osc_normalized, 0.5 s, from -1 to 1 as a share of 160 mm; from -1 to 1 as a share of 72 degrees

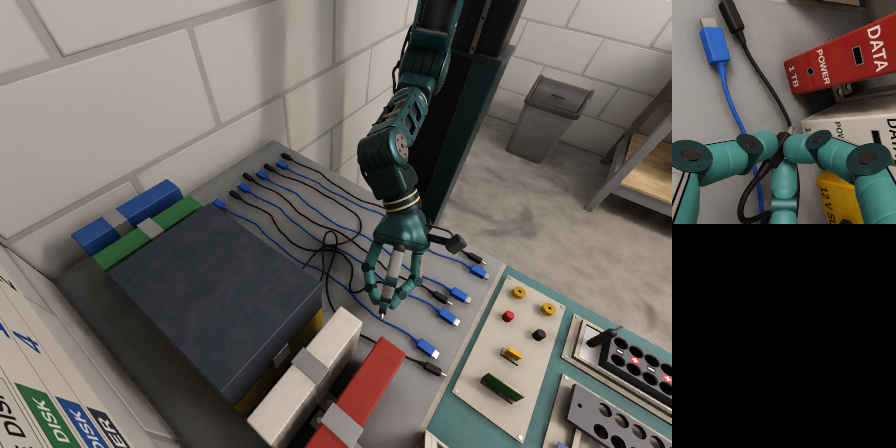R 489 173 60, 71 24 -66, 59 -71 37, 8, tips 0 -14 152, 8 4 150, -13 7 152. Base. Camera 740 236 542, -53 -36 -77, -59 81 3

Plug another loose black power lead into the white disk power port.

[0.185, -0.087, -0.063, -0.001, 0.002, -0.284, 1.00, 0.000, 0.000, 0.000, 0.000, 0.000, 0.000, 0.000, 0.000, 0.000, 0.000, 0.000, 0.000]
